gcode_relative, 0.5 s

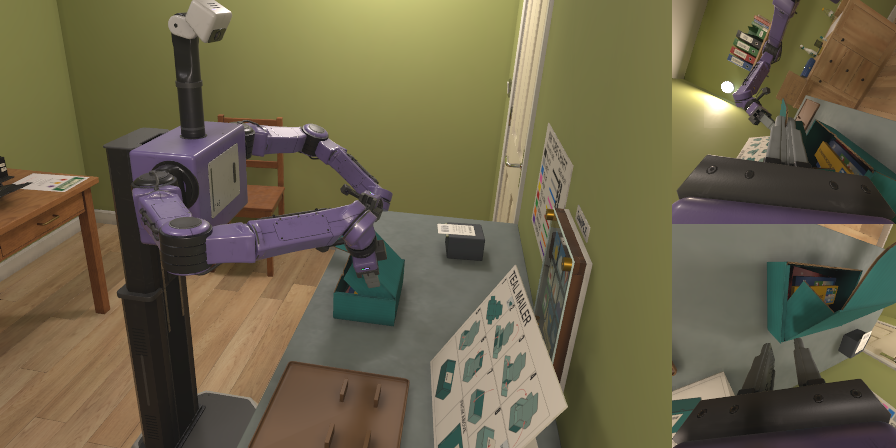R 552 -171 163, 14 52 -84, -25 84 48, 29. L 461 83 191, -20 -98 6, -28 0 -96, 2. Base. Camera 693 -1318 795, -18 90 -40, 98 20 2

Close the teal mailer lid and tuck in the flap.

T1 G91 G1 X41.1 Y99.4 Z-33.5 A6.6 B-6.2 C10.4 S69.4
T2 G91 G1 X-5.1 Y0.6 Z-32.6 A0.1 B-36.2 C-0.3 S0.0
